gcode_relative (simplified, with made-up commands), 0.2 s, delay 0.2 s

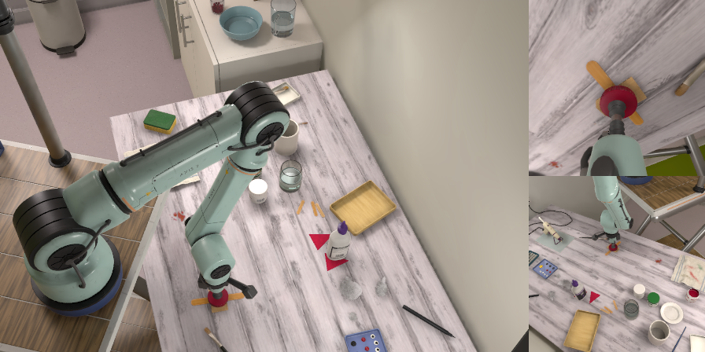R 497 79 14, 0 0 -100, 0 -100 0, 40. Camera 718 -503 1403, -11 57 -82, 98 21 2

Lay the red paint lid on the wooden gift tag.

G91 G1 X0.6 Y8.5 Z27.0
